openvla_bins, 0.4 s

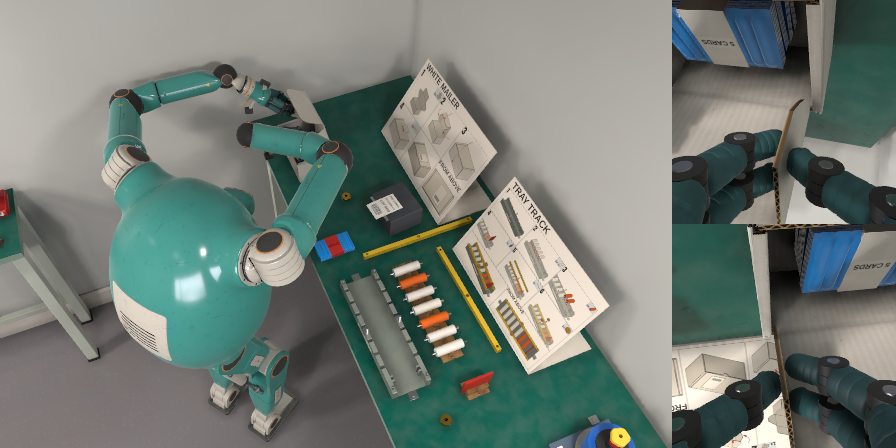R -77 -242 1982, 70 2 72, -44 -78 45, 1, tips 0 -9 145, 12 9 146, -12 9 145. L -139 -369 2073, 82 30 49, -18 -68 72, 0, tips 0 9 144, 12 -7 146, -12 -7 146. Base. Camera 1614, -2 -59 -81

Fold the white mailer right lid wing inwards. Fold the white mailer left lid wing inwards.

113 139 143 154 141 133 0 128 128 128 128 128 128 128 128 128 118 148 138 111 139 109 0 128 128 128 128 129 127 128 128 128 128 128 128
